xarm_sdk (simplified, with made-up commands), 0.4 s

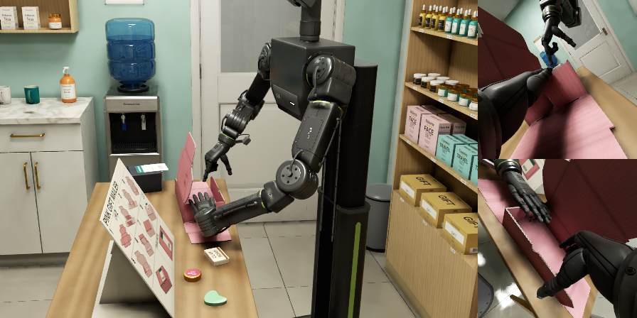R 308 -143 102, -8 -3 -100, 98 18 -8, 60, tips 13 -10 103, 12 89 104, 6 37 62, -8 34 56, -18 33 50. L 380 -2 12, -19 -59 -78, 0 80 -60, 23, tips 37 -89 63, 23 -121 81, 4 -129 86, -15 -122 82, -33 -103 71. Base. Camera 801 1561 768, -30 -90 -32, -95 31 1
right.set_servo_cartesian([308.5, -142.9, 102.2, -175.2, 0.9, 100.2])
right.set_gripper_position(638)
right.move_thumb(13.0, -10.4, 103.0)
right.move_index(12.5, 88.7, 103.9)
right.move_middle(5.6, 36.6, 62.0)
right.move_ring(-8.1, 33.8, 56.2)
right.move_little(-18.0, 32.8, 49.7)
left.set_servo_cartesian([380.2, -2.5, 11.9, -142.5, -8.8, 173.6])
left.set_gripper_position(243)
left.move_thumb(36.9, -89.2, 63.1)
left.move_index(22.9, -120.9, 81.2)
left.move_middle(3.6, -128.7, 85.8)
left.move_ring(-15.2, -122.1, 81.7)
left.move_little(-33.3, -103.4, 71.1)
base.move(0.0, 0.0, 0.0)

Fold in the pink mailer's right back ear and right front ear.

right.set_servo_cartesian([298.3, -163.2, 126.0, -171.2, 0.2, 120.0])
right.move_thumb(13.0, -10.0, 103.4)
right.move_middle(5.6, 36.6, 62.1)
right.move_ring(-8.0, 33.7, 56.7)
right.move_little(-17.6, 33.2, 49.5)
left.set_servo_cartesian([375.9, -2.5, -2.1, -143.3, -9.1, 173.7])
left.set_gripper_position(323)
left.move_thumb(49.1, -81.8, 68.2)
left.move_middle(3.7, -128.8, 85.6)
left.move_ring(-15.1, -122.1, 81.6)
left.move_little(-35.7, -98.3, 76.3)
